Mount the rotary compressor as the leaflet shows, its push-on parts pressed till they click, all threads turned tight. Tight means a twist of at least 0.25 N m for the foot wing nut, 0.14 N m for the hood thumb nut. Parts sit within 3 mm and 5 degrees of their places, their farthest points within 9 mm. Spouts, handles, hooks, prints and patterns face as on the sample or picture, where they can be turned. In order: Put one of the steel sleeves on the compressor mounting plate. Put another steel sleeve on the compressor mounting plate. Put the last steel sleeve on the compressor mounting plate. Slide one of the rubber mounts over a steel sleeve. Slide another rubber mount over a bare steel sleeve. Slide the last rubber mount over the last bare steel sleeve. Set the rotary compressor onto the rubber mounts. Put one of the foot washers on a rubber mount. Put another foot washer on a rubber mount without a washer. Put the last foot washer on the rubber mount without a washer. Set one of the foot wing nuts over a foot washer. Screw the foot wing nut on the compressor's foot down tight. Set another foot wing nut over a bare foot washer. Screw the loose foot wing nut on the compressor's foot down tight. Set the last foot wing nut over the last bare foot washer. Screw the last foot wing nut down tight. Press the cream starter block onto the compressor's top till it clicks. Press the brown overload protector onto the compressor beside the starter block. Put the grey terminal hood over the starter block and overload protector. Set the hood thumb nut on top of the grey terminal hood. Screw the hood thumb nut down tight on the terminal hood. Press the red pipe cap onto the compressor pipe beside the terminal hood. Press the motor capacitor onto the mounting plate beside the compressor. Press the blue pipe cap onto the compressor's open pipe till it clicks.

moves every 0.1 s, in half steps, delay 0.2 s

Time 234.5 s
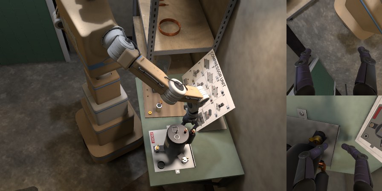C557 R577834404499598478597506524035t500476645i500528646e540730401 L412885580503600509474509404126t500574646i500427647e383767559

R463498501t500495501e491488479
R464500513t500493501
R471498526t500492502
R481498534t500493501
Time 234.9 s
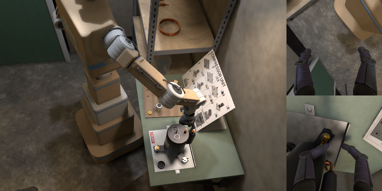C557 R571834402499597477597506524034t500477645i500528646e538728397 L412885579503600509474509404126t500574646i500427647e383767559

R495498536t500496501
R510498535
R521496530
R528496520t500502500
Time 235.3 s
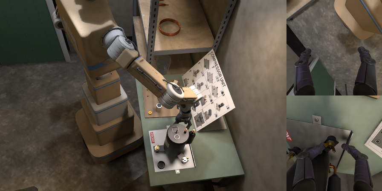C557 R568834408499597477597506524043t500468647i500528646e539730399 L412885580503600509474509404126t500574646i500427647e383767559

R533496508t500504499
R534496496t500506499
R529496485t500507499
R520498472t500508499
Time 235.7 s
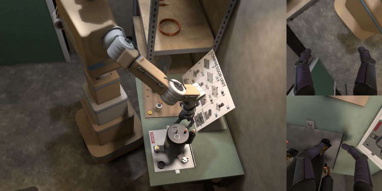C557 R575834410499598478597507524045t500466647i500528646e542731404 L412885580503600508474509404126t500574646i500427647e383767559

R506498467t500507499
R493496463
R479494468
R471494476t500499500
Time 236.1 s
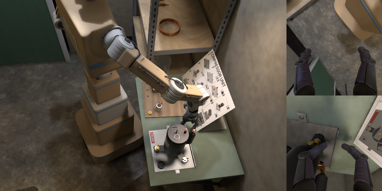C557 R578835405499598478597506524037t500475646i500528646e541730403 L412885580503600508474509404126t500574646i500427647e383767559

R464494487t500497500
R459494500t500495501
R466494512t500493501
R475496518t500492502
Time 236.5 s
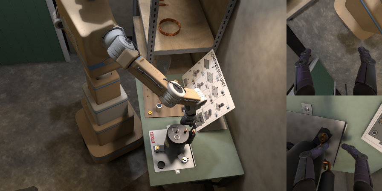C557 R572834401500597478597506524033t500478644i500528646e538728397 L412885580503600509474509404126t500574646i500427647e383767559

R485498525t500491502
R491498529t500491502
R493498527t500490502
hold
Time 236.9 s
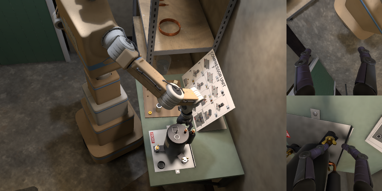C557 R569833403499597477597506524036t500475645i500528646e538728397 L412885579503600509474509404126t500574646i500427647e383767559

Rt500492501
hold
hold
hold
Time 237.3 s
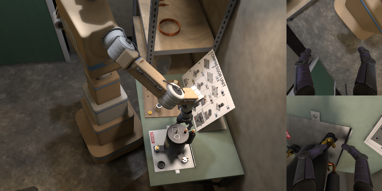C557 R569833404499597477597506525041t500471646i500528646e538729397 L412885579503600509474509404126t500574646i500427647e383767559

Rt500496500
hold
Rt500497500
Rt500498500
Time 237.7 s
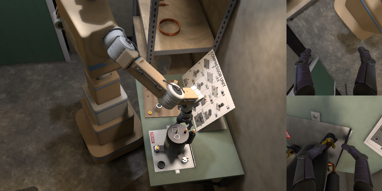C557 R569833404499597477597506525042t500469646i500528646e538729397 L412885580503600509474509404126t500574646i500427647e383767559

hold
hold
R487500511496492499500t500504500i500496500
R479502509492480498500t500505500
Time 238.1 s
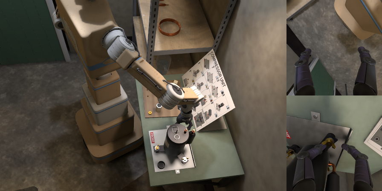C557 R569834404500597476596506526041t500470646i500528646e538729397 L412885580503600509474509404126t500574646i500427647e383767559

R476502504490476499500t500505500i500496500
R479500501490478499500t500504499i500494499
R488498497492488498500t500514495i500480493
R495498497496496499500t500521491i500469486
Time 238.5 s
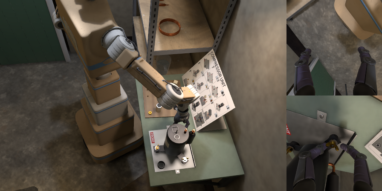C557 R565834405505595470591508541028t500476645i500521646e538729397 L412886580503600508474509404126t500574646i500427647e383767559

R498498500t500497502i500506502
R496496501500500500500t500492503i500510503
Rt500490504i500512504
Rt500496501i500507502
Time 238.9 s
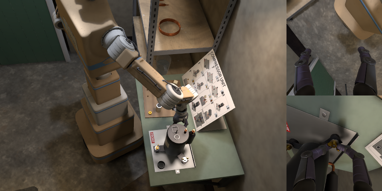C557 R565834404505595469591508541024t500479645i500519645e537729397 L412885580503600508474509404126t500574646i500427647e383767559

Rt500505500i500495500
Rt500507499
Rt500506499i500493499
Rt500506500i500494500
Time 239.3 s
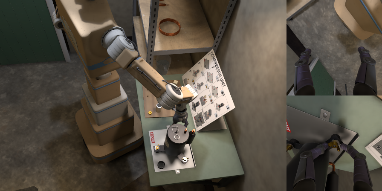C557 R565834404505595469591508541023t500480646i500520647e537729396 L412885580503600509474509404126t500574646i500427647e383767559

Ri500494500
Rt500499500i500498500
Rt500509496i500485494
Rt500520490i500471485
R498498500500502500500t500527486i500462477
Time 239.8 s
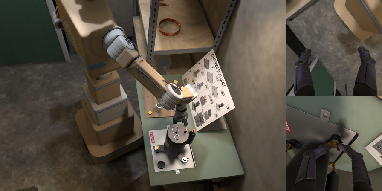C557 R565834404505595469591508541018t500482646i500517647e537729396 L412885580503600509474509404126t500574646i500427647e383767559

R496496501502514499500i500463477
R496496499502526499500i500462476
R498496500502530499500i500461476
R498496501502532499500
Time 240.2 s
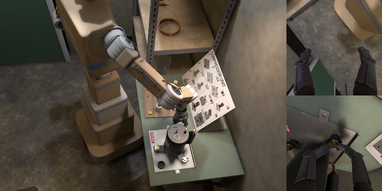C557 R565834404505595470593507536013t500486645i500516647e537729396 L412885580503600509474509404126t500574646i500427647e383767559

R498496501502534499500
R498496501502534499500e506498508
R498496501503532497500
R498496501503534497500
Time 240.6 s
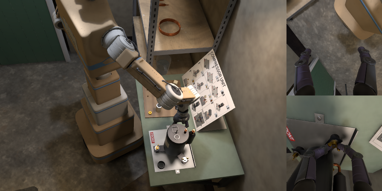C557 R565834404500596473599505515012t500486645i500515646e538730397 L412885580503600509474509404126t500574646i500427647e383767559

R498496501503534497500
R498496500502534499500
R498496500502534499500
R498496500503532497500
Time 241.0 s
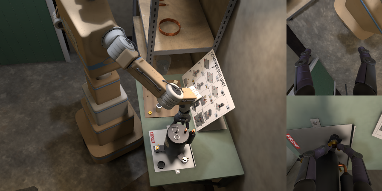C557 R565834404496597476600502493012t500486645i500515646e538730397 L412885580503600509474509404126t500574646i500427647e383767559

R498496501502522499500
R498496501500512500500t500522489i500466480
Rt500518492i500471485
Rt500514494i500477489
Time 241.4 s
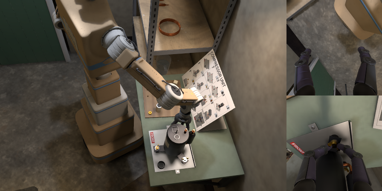C557 R565834404494598479597501477012t500486645i500515646e537730397 L412885580503600509474509404126t500574646i500427647e383767559

Rt500510496i500483493
Rt500506498i500489496
Rt500504499i500492498
Rt500505498i500490496
Rt500506498i500489496
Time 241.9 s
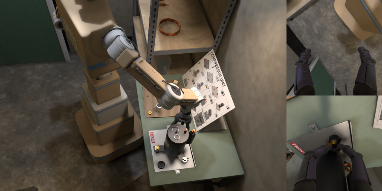C557 R565834404493597479597501476013t500485645i500515646e537730397 L412885580503600509474509404126t500574646i500427647e383767559

Rt500507497i500487495
Rt500508497i500486494
Rt500506498i500489496
Rt500502500i500496499
R498494500t500499500i500501500
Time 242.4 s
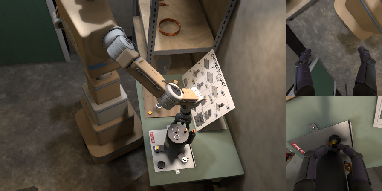C557 R565834404493597478597501475013t500485646i500515647e538730397 L412885580503600509474509404126t500574646i500427647e383767559

Rt500497500i500503500
R498490501t500495500i500505500
R498478501t500487500i500513500
R498466501500498500500t500486500i500513499
R498460508502490500500t500492500i500507500
